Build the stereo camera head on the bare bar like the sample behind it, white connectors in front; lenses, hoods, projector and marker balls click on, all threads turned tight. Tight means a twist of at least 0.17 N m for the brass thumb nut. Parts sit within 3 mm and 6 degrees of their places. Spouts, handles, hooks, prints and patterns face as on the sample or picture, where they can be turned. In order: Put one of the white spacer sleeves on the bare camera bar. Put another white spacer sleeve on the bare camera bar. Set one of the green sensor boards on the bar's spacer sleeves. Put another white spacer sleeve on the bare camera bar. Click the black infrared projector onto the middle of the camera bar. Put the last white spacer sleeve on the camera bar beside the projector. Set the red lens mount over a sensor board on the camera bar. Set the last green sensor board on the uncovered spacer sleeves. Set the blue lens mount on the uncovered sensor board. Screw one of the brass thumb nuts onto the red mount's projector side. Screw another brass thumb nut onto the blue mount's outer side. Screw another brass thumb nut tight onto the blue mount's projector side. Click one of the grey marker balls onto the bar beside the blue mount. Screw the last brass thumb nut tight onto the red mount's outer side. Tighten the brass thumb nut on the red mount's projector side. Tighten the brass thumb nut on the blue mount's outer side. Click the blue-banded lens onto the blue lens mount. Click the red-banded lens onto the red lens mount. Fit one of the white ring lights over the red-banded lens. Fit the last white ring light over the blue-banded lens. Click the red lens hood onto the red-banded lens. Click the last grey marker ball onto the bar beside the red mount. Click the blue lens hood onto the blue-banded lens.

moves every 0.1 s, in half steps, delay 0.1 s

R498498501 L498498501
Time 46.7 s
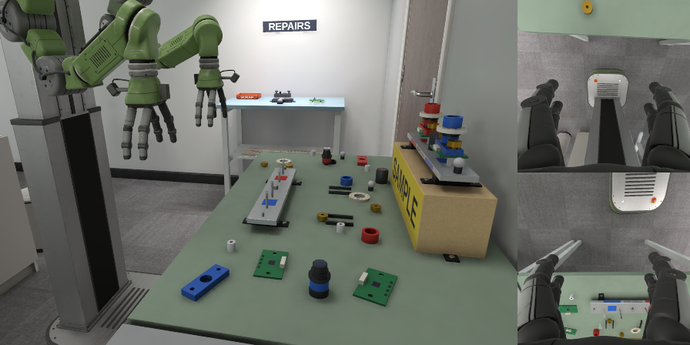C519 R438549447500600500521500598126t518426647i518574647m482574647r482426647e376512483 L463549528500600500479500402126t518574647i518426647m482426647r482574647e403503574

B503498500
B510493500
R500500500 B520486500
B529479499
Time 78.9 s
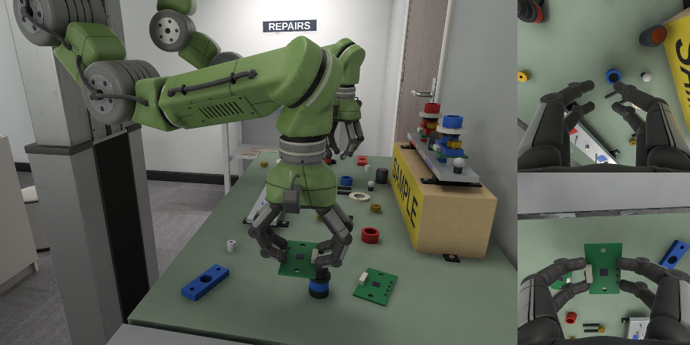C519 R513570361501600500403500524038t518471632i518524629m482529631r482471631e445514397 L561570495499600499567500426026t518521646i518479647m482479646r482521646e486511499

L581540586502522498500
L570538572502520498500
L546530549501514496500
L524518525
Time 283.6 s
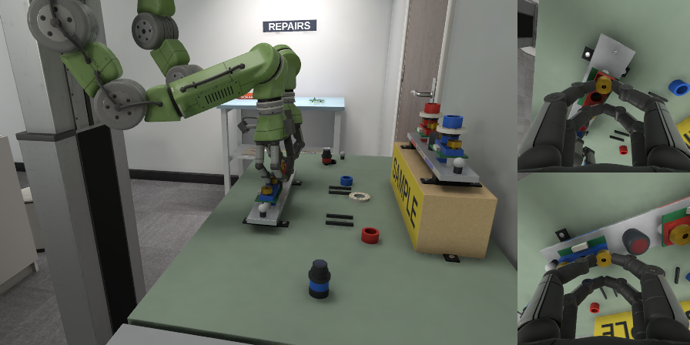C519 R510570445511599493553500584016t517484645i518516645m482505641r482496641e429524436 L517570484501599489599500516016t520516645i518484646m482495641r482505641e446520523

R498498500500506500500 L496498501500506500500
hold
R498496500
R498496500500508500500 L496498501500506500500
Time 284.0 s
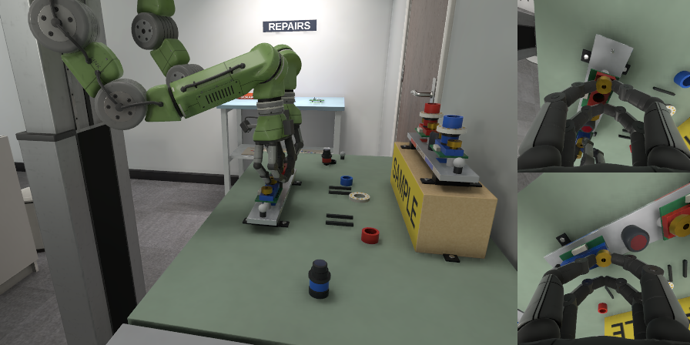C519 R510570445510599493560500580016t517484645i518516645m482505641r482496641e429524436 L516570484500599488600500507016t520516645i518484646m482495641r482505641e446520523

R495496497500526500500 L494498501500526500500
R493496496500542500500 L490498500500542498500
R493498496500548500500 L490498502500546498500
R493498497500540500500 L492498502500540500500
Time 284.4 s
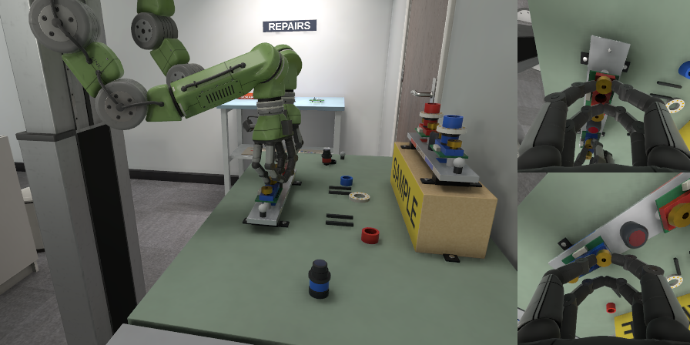C519 R509570444508599491576500566016t517485645i518516645m482505641r482496641e430524436 L515570484499599488599500486016t520516645i518484646m482495641r482505641e446519523

R496496499500522500500 L494498501500522500500
hold
hold
hold
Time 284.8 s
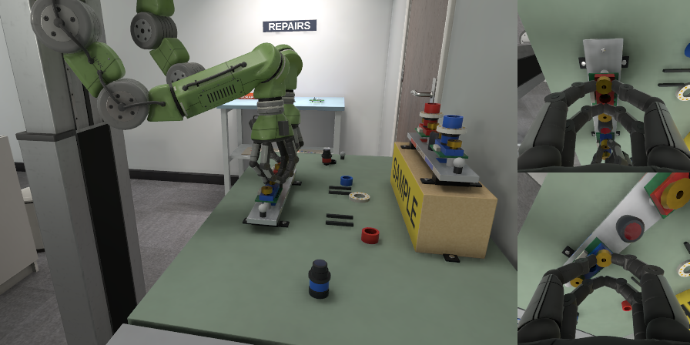C519 R509570444507599489584500555016t517485645i518516645m482505641r482496641e430524437 L515570484497599488596500473016t520516645i518484646m482495641r482505641e447519523

Lt498468482i501543471
hold
R498494500 Li501543471
Rt502532482i499457472 Li501543471
Ri499456471 Li501543471
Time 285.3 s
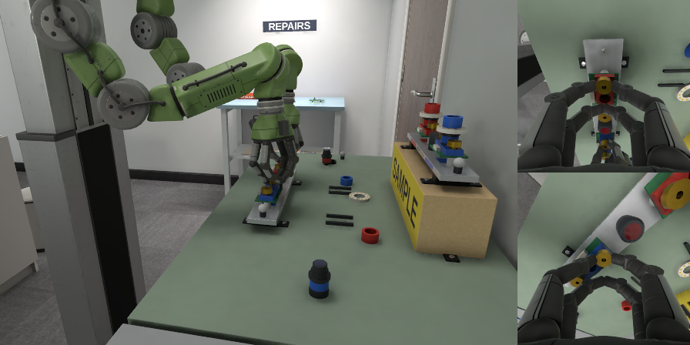C519 R509570444507599489584500555016t517484645i518516645m482505641r482496641e430524437 L515570484497599488596500473016t519516645i518484646m482495641r482505641e447519523

Ri499457471 Li501543471
Ri499457471 L496498499500502500500i501543471
R496496499502518500500i499457471 L496498499500510500500i502543471
R493496497502538500500i499457471 L494498501500522500500i502543471
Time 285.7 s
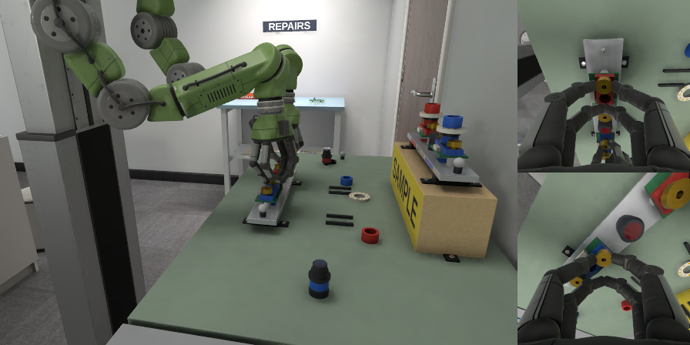C519 R509570444507599489584500554016t518484646i518516645m482505641r482496641e430524437 L515570484497599488596500472016t519516645i518484646m482495641r482505641e447519523

R491494498500546500500i499457471 L492498502500528500500i502543471
R491494498500546500500i499457471 L492498502500528500500i502543471
R494496499500532500500i499456471 L494498501500520500500i502543471
R496496501500516500500i499456471 Li502543471
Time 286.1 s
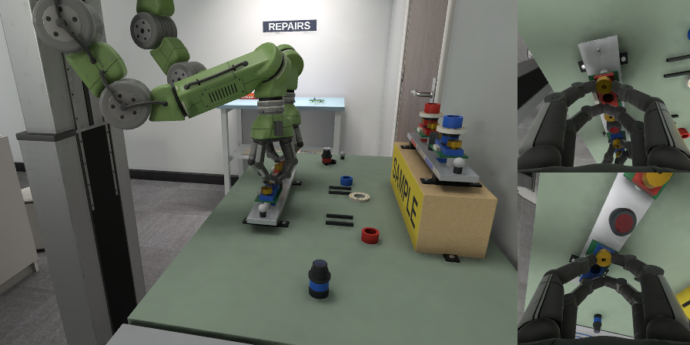C519 R507570443503599488597500526016t518484646i518516645m482505641r482496641e431524437 L514570485494599489589500455016t519516645i518484646m482495641r482505641e447518523

Ri499457471 Li502543471
Ri499457471 Li502543471
Rt501532481i499457471 Li502543471
R496496499502516500500i498457471 L496498501500510500500i502543471
R492496500502538500500i498457471 L494498501502522500500i502543471
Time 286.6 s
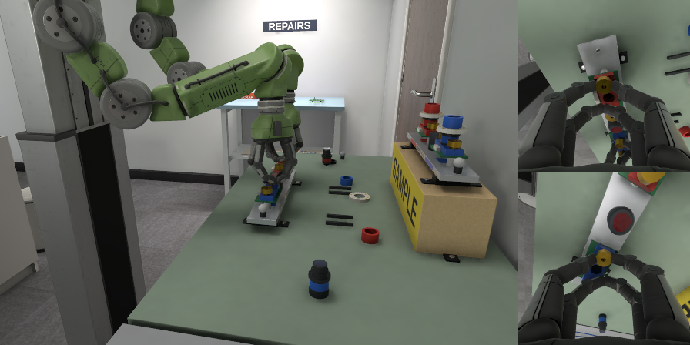C519 R507570444503599488598500522016t518484646i518516645m482505641r482496641e431524437 L514570485494599489588500453016t519516645i518484646m482495641r482505641e447518523

R490496500500548500500i498457471 L492498502501528498500i502543471
R492496500500546500500i498456471 L492498502500528498500i502543471
R494496499500532500500i498456471 L494498501500520500500i502543471
R496496499500516500500i498456471 Li502543471
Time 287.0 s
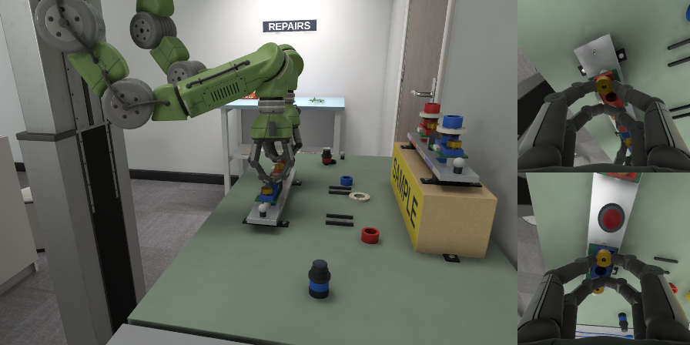C519 R506570443499599488600500491016t517484646i518517645m482505641r482496641e432524437 L513570485493599491578500438016t519516645i518484646m482495641r482505641e447517522

Ri498456471 Li502543471
Ri498456471 Li502543471
Ri498456471 L496498501500502500500i502543471
R494496501502518500500i498456471 L494498501500518500500i502543471
R492496500502538500500i498456471 L493498504501536498500i502543471
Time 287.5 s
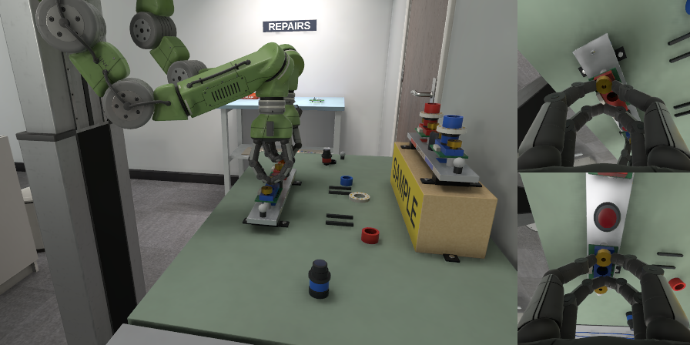C519 R506570444498599488599500487017t517484646i518517645m482505641r482496641e433524437 L513570485492599491576500435016t519516645i518484646m482495641r482505641e448517522

R490496502500548500500i498456471 L493498506501546498500t499469482i502543471
R490496502500548500500i498456471 L493498506501546498500i502543471
R492496502500534500500i498456471 L493498504500532500500i502543471
Ri498456471 L496498501500514500500i502543471
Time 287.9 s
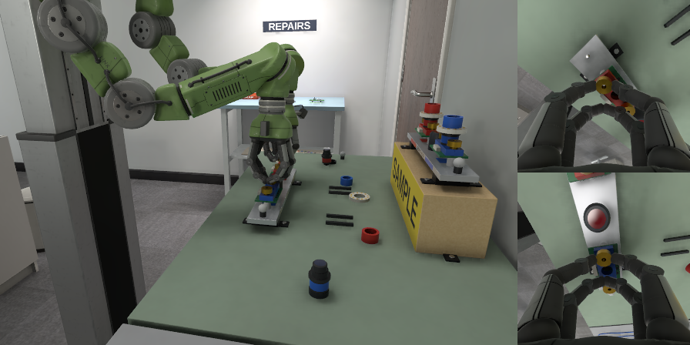C519 R505570444495599489591500458017t517484646i518517645m482505641r482496641e434524437 L512570486491599495553500415016t519516645i518484646m482495641r482505641e448516522

Ri498456471 Li502543471
Ri497456471 Li502544470
Ri497456471 Li503544470
R496496501500512500500i497456471 L496498501500512498500i503544470
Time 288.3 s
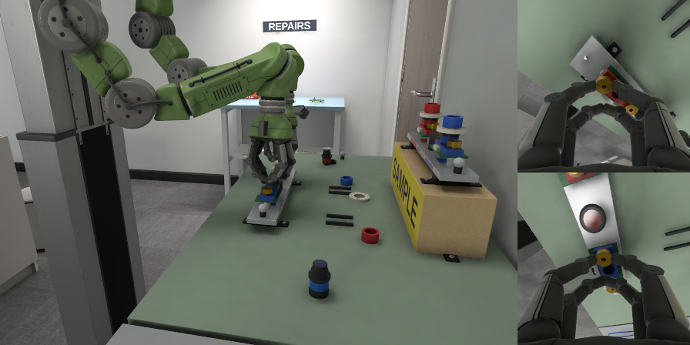C519 R504570444494599489590500455017t517484646i518517645m482505641r482496641e434524437 L512570486491599495551500414016t520516645i518484646m482495641r482505641e448516522

R494496501500524498500i497456471 L495498503500524498500i503544470
R492496502501530498500i497456471 L495498503501530498500i503544470
R495496503502530500500i497456471 L495498503502530500500i503544470
R499496506502520500500i497457471 L497498503500522500500i503544470
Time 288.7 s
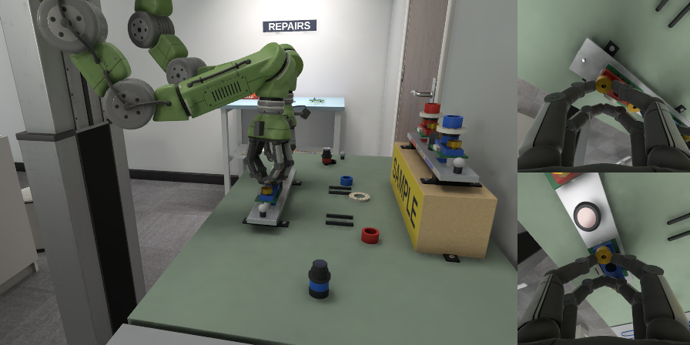C519 R503570443493599490580500440015t518485645i518516645m482505641r482496641e433524437 L511570487491600497535500406016t520516645i518484646m482495641r482505641e447515522

Rt501531482i497457471 Li503544470
R504496507500502500500i497457471 Lt500471484i503543470
Ri497457471 Li503543470
Ri497457471 Lt501472484i503543470
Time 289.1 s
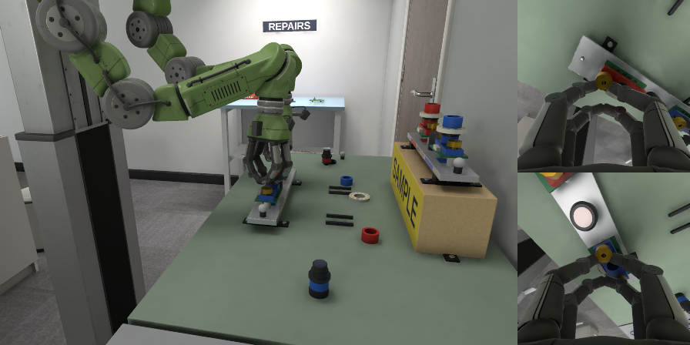C519 R503570443492599490577500437014t518486645i518515645m482505641r482496641e434524437 L510570487490599497531500405012t517513644i518485645m482495641r482505641e447515522

Rt501527484i498461475m500472481r500528481 Lt501475487i502540475m500527482r500473482
Rt500513494i498480491m500486493r500514493 Lt500488495i502520491m500513493r500487493
R504496509502502500500t500499500i500500501m500499500r500501500 L507496504500502498500t500501500i500501500m500501500r500499500
Ri500501500m500501500r500499500 Li500499500m500499500r500501500
Rt501499500i500501500m500501500 Lt500501500i500499500m500499500r500501500
Rt501500499i500501499m500501499r500499499 Lt500501499i500499499m500499499r500501499
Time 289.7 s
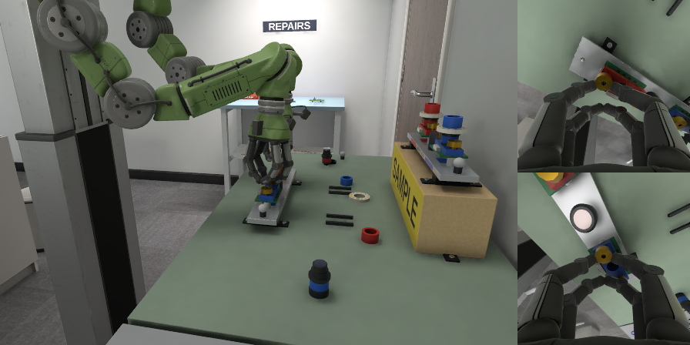C519 R503569444492599491577500436020t517482646i518518646m482507642r482494642e434524437 L511570487491600497530500404018t517516645i518482646m482493642r482507642e447515522

Rt500499499i500502499m500503499r500497499 Lt500502499i500498499m500497500r500503500
R498498500t500494500i500506500m500511503r500488503 Lt501507500i500495500m500489503r500511503
Rt500493500i500507500m500513504r500486504 Lt502508501i500494500m500487504r500513504
Rt500495501i500504501m500511504r500487504 Lt502507501i500496500m500488503r500512503
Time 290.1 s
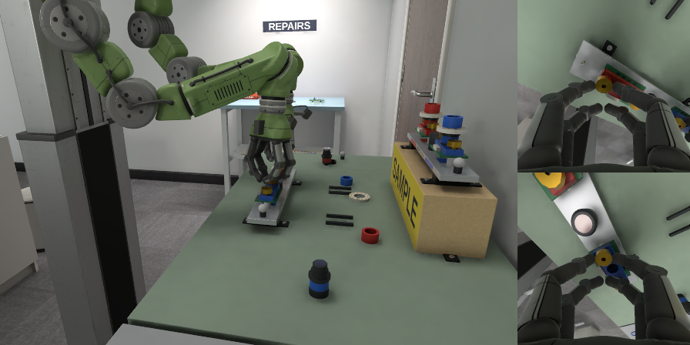C519 R504569445492599491577500436026t518480646i518521646m482511642r482490642e434524437 L511570487491600497530500404025t517520645i518479646m482489643r482511643e447515522

Rt500499501i500501501m500507502 Lt501501501i500498501m500492502r500508502
R498498500m500504501r500496501
Ri500499500m500503501r500498501 Lm500497501
R498498500
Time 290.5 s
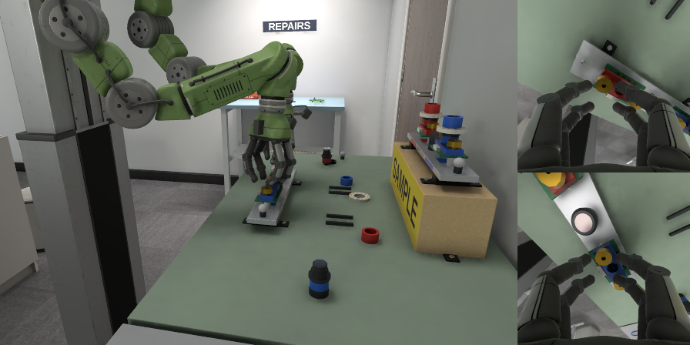C519 R504569444492599491577500436033t518475647i518525647m482524647r482476647e434524437 L511570487491600497530500405033t519524646i518475647m482476646r482524646e447515522

Rr500499500
Lr500501500
R498500499
hold
R498500500
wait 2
R501496498500474500500 L498492500
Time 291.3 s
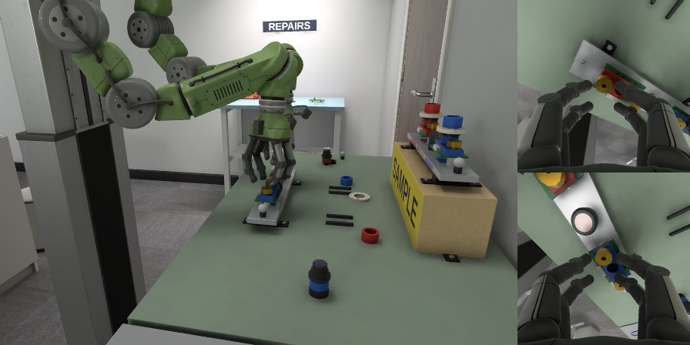C519 R503569444492599491577500436033t518475647i518525647m482524647r482476646e434524437 L511570487491600497530500405033t519524646i518475647m482476647r482524646e447515522

R505496497500442500500 L498484500
R508496498500414500500 L498470500
R512496497500398498500 L500460500
R512498499500388498500 L498464499
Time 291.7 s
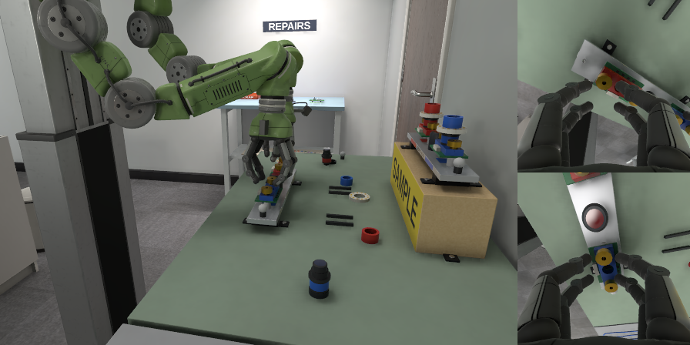C519 R505569444496599489595500469033t518475647i518525647m482524647r482476646e434524437 L511567487491600497530500405033t519524646i518475647m482476647r482524646e447514522

R513500501500388500500t500503500i500497500m500497500r500502500 L498474499
R511502504500406500500t500509500i500492500m500491500r500508500 L498486500
R507504503500428500500t500512500i500488500m500488500r500511500
R502502501500460500500t500502500i500498500m500498500r500502500
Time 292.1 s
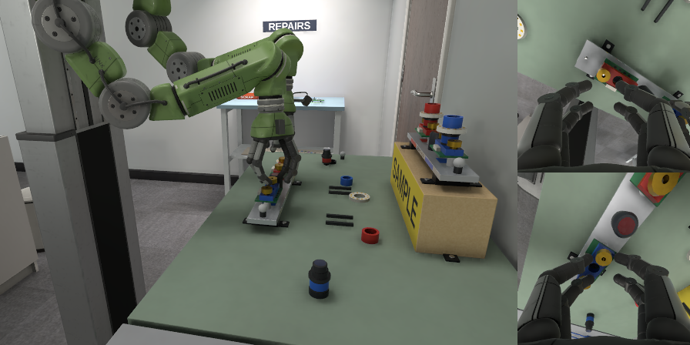C519 R508569444506599490587500550023t518481647i518520647m482519647r482480646e430524437 L511561487491600497530500405033t519524646i518475647m482476647r482524646e448511522

Rt500509496i500485494m500486494r500513495
R498500500t500522488i500468482m500471483r500528484
Rt500532481i500456470m500460472r500540473
Rm500470478r500530479
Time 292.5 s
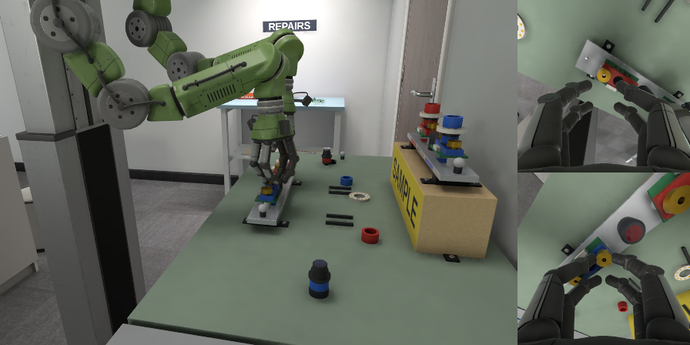C519 R509570444507599490580500559017t518484646i518517646m482505642r482493642e430524436 L511561487491600497530500405033t519524646i518475647m482476647r482524646e448511522

Rt500532481i500455471m500470479r500531479
hold
R498496500500502498500
R498496499500514500500
R496498499500530500500
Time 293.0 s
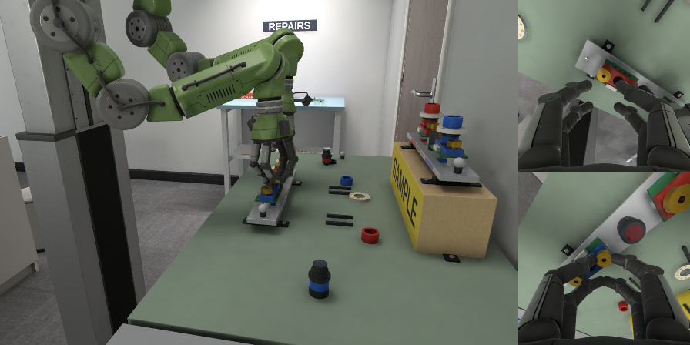C519 R509570444507599490583500556016t518485646i518517646m482504641r482495641e430524436 L511561487491600497530500405033t519524646i518475647m482476647r482524646e448511522

R494498499500538500500
R493496497500536500500
R496496499500522500500
hold
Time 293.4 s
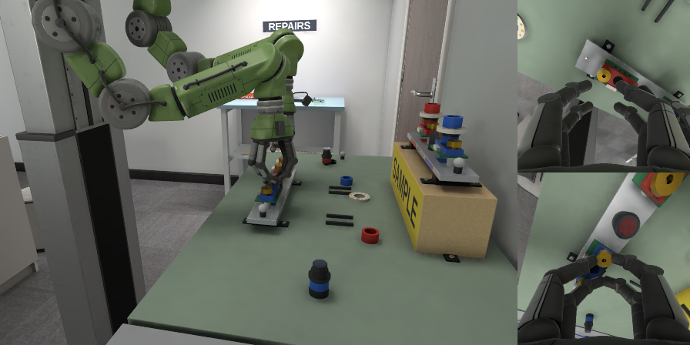C519 R508570444504599488593500536016t516485646i518517646m482504641r482495641e431524437 L511561487491600497530500405033t519524646i518475647m482476647r482524646e448511522

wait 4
R500496498
Rt503532482i499455471
Ri499455471
Rt503532481i499455470
R498496500i498455471
R496496501502516500500i498456471
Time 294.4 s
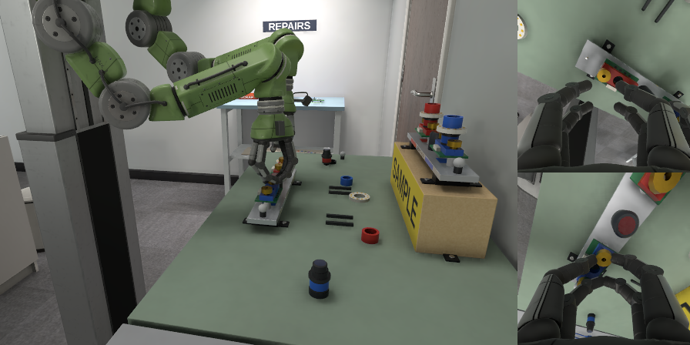C519 R508570444504599488593500536016t517484646i518517646m482504641r482495641e431524437 L511561487491600497530500405033t519524646i518475647m482476647r482524646e448511522

R494496499502536500500i498456471
R492496500500548500500i498455471
R492496500500548500500i498455470
R496498493500536500500i498455470
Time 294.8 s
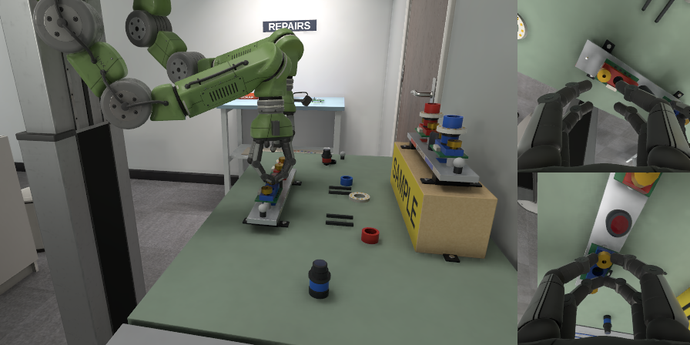C519 R506570445501599488600500509014t520486645i518516646m482504641r482495641e432524437 L511561488491600497530500405033t519524646i518475647m482476647r482524646e448511522

R498498490500518500500t499530483i498456470
Ri498456470
Ri498456471
Ri499456471
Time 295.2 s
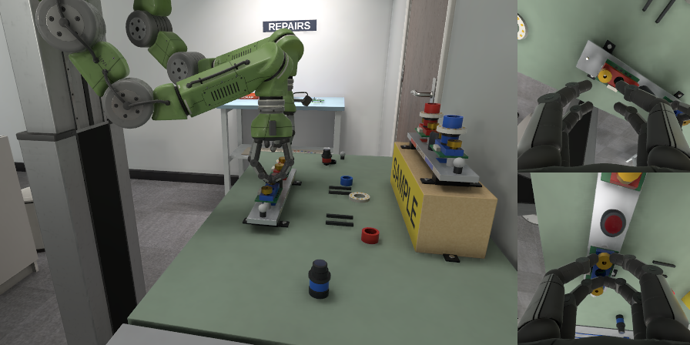C519 R506570445500599488600501502014t519486645i518516646m482504641r482495641e432524437 L511561488491600497530500405033t519524646i518475647m482476647r482524646e448511522

Rt500516493i499475489m500483491r500517491 L497498497
R500498490498504499500t501500500i500499500m500499500r500501500
Rt500499500i500501500m500501500r500499500
Rt500499499
Rt499500499i500500499m500501499r500499499
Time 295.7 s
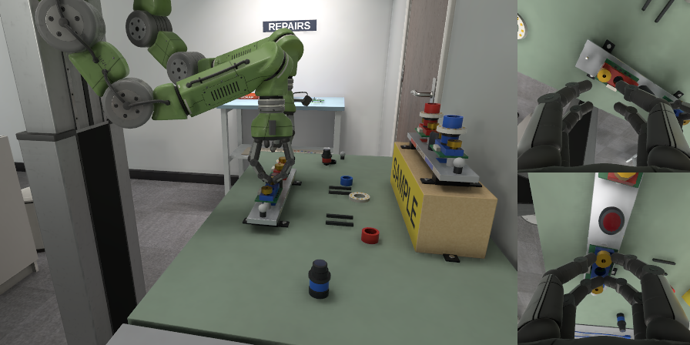C519 R506569444500599488600500500021t519482646i518519647m482506642r482492642e432524437 L511561487491600497530500405033t519524646i518475647m482476647r482524646e448511522

Rt500499499i500501499m500502499r500498499
Rt500494500i500506500m500511502r500490502
R498496500t500493501i500507500m500514504r500487504
Ri500504500m500513504r500488504
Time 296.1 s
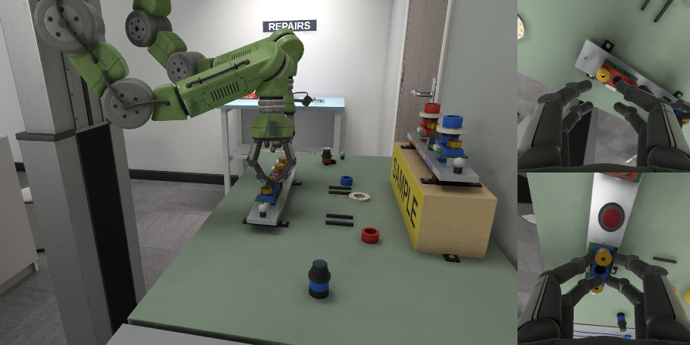C519 R506569443500599487600500500030t519477646i518523646m482515643r482484644e432524437 L511561487491600497530500405033t519524646i518475647m482476647r482524646e448511522

Rt500499501m500508503r500492503
Rm500505501
Ri500500501m500503501r500497501
hold
hold
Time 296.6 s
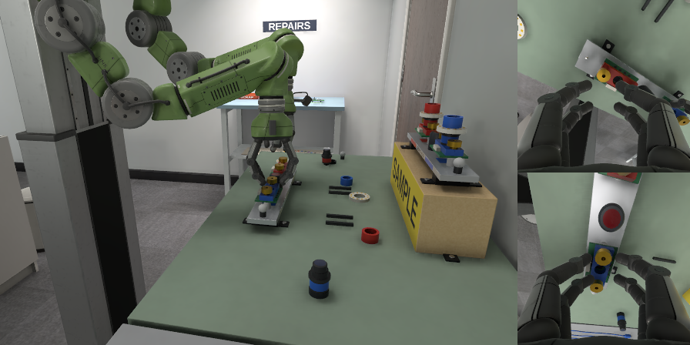C519 R506569443500599487600500500033t519476647i518525647m482524646r482476647e432524437 L511561487491600497530500405033t519524646i518475647m482476647r482524646e448511522

hold
R498500500
hold
R498500500
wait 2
R498490500 L498498499500494500500i500501499
R498478500502498500500i500499500m500499500r500501500 L499498494500486500500t500496499i500507498m500506499r500495499
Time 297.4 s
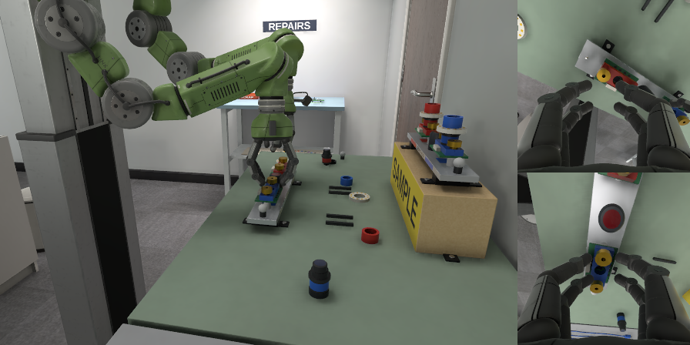C519 R506569444500599487600500500033t519476647i518525647m482524646r482476647e432524437 L511561487491600497530500405033t519524646i518475647m482476647r482524646e448511522

R497466497502492500500 L501500487500466500500t500499500i500501500m500501500r500499500
R498462490500482500500 L501500479500444500500t500497499i500504499m500505499r500496499
R498474484502464501500 L501498471500426500500t500501501i500498501m500498501r500501501
R499488478502444501500 L502498467498414500500
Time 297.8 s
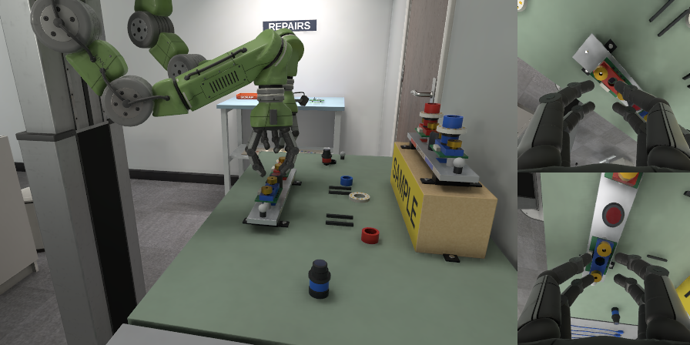C519 R507562442502599489599500514032t519476647i518524647m482523646r482477647e433522436 L512561483493600494564500423027t519522646i518479646m482479646r482521646e449514521

R497498470504430501500 L502502465498408500500r500502501
R499498467504422501500 L502506465498406500500
R498500466503420503500 L502508465498406500500m500499500
R499500467503422503500 L502508465496408501500
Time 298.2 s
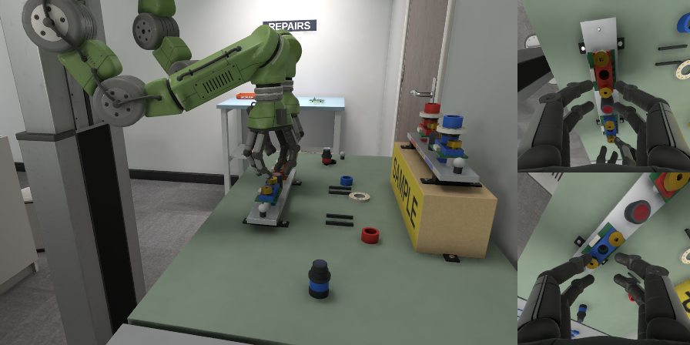C519 R507562436505600494581500558032t519476647i518524647m482523646r482477647e430522435 L513562476497599490596500473030t519523647i518477647m482477647r482523647e449517520

R500504473503432503500 L501508471498418500500
R499508480502446501500 L500508475498432500500
R499512488500466502500 L500508484498454500500
R499514494500482502500e498494499 L500506492498476500500e501506498
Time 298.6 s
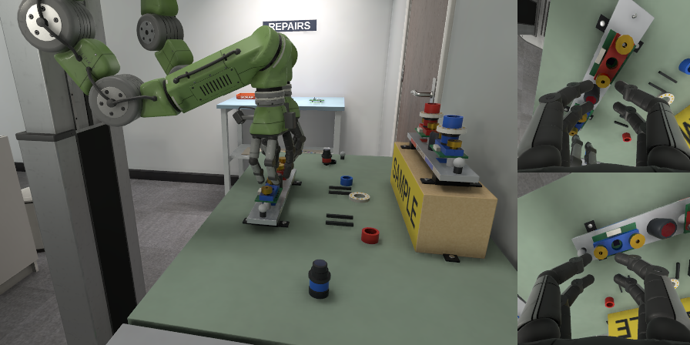C519 R507564431505600498545499589032t519476647i518524647m482523646r482477647e430522433 L514564469503599489595500530030t519523647i518477647m482476647r482523647e449521518

R498508499 L500502498500490498500
L498500500
hold
hold
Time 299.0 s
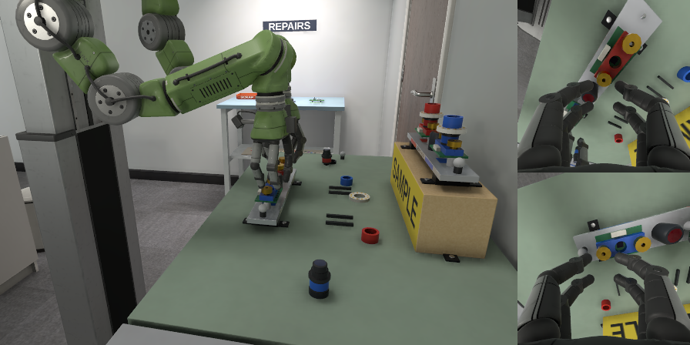C519 R507565430504600499543499590032t519476647i518524647m482523646r482477647e429521432 L514565469504599489594500534030t519523647i518477647m482476647r482523647e449521518

hold
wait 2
R499506502498498499500e502514500 L496504501500506500500e503512497
R499512502498496499500 L496512501500510500500
R499516502500494500500 L496516501500514500500
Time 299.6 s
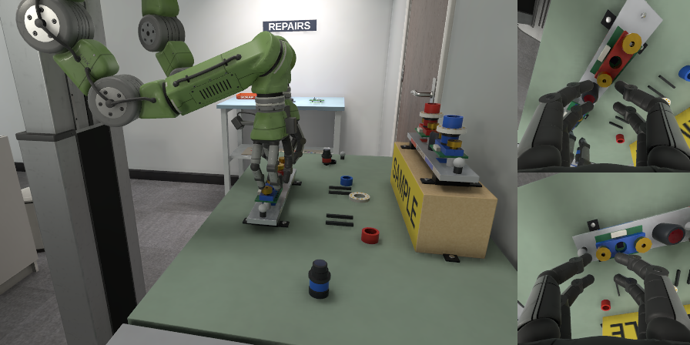C519 R507566431504600498542500591032t519476647i518524647m482523646r482477647e429522433 L513566469504599489595500532030t519523647i518477647m482476647r482523647e449522518

R500516502500494498500t500503500i500496500m500498500r500503500 L498516500500514500500t500496500i500503500m500504500r500497500
R498516500t500509500i500491500m500492500r500508500 L498516500500512500500t500491500i500509500m500509500r500491500
R498510500500498500500t500507500i500494500m500494500r500506500 L498510500500508500500t500496499i500505499m500506499r500495499
R498504500500498500500t500509497i500486495m500486496r500514496 L498504500t500486494i500520492m500520492r500480492
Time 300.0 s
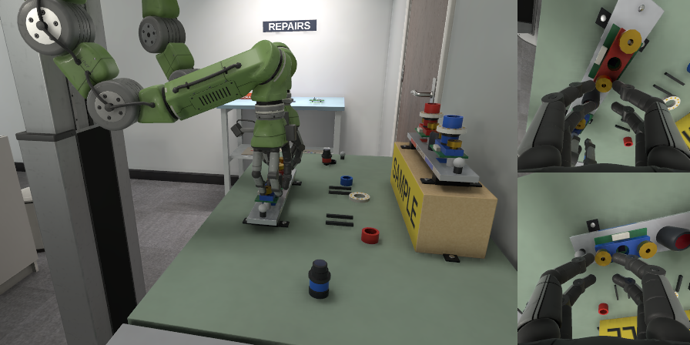C519 R507570431505600498539500592021t519482647i518518647m482518647r482482647e428524433 L513569469503599488597500522021t519518647i518481647m482483647r482517647e449523518

Rt500520490i500471485m500472486r500528486 Lt500475487i500535480m500534480r500467481
Rt500530482i500458472m500461474r500539473 Lt500467481i500544471m500539472r500461473
Rt500531481i500456470m500469477r500532477 Lt499469482m500530479r500470480
Rt500532481i500455470m500469478r500531478 Lt499468482i500544472r500470480
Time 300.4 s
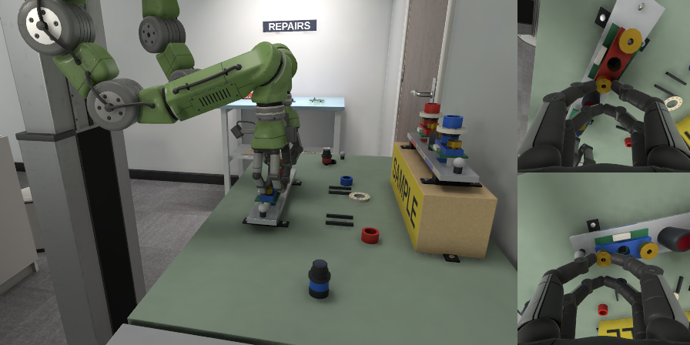C519 R507570431505600498538500592016t519484645i518516646m482505641r482495641e428524433 L513570469502599488597500522017t519516645i518483645m482495641r482505640e449523518

Rt499531482m500470479r500531479 Li500544471
Lm500530479
R498498500500502500500 L496498501500504500500
R498498499500516500500 L496498501500518500500
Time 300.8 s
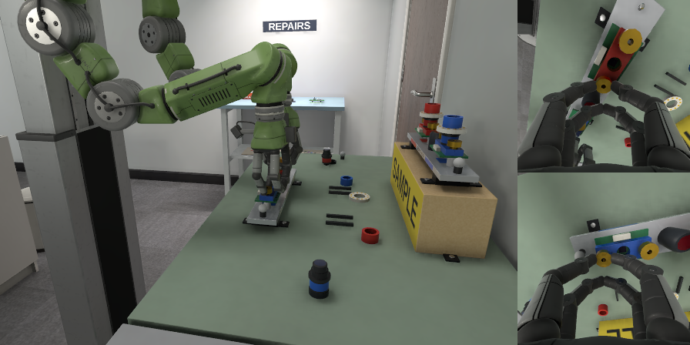C519 R507570431505600498539500592016t518484645i518516646m482505641r482496641e428524433 L513570469502599488598500522017t519516645i518483645m482495641r482504641e449523518

R497498497500530502500 L494500499500530500500
R495498497500536502500 L492498500500536500500
R495498497500536502500 L492498500500536500500
R498498499500522500500 L494500501500524500500
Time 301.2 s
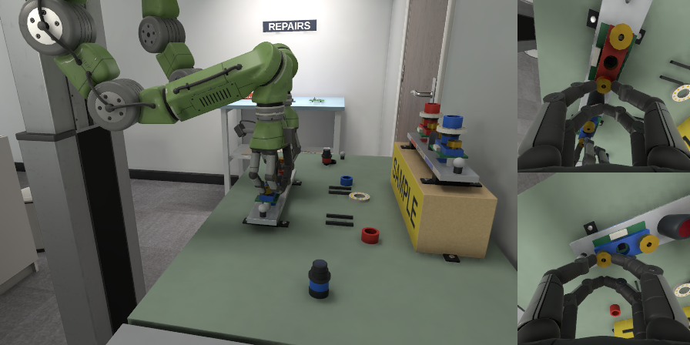C519 R506570430503600497559500581016t517484645i518516646m482505641r482496641e429524432 L512570469499599488600500498017t519516645i518483645m482495641r482504641e449523518

R498498500500508500500
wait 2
Lt500475488i500535481m500524486r500477486
L498498500500502500500t500491497i500513496m500509496r500491496
Lt500501500i500500501m500499500r500500501
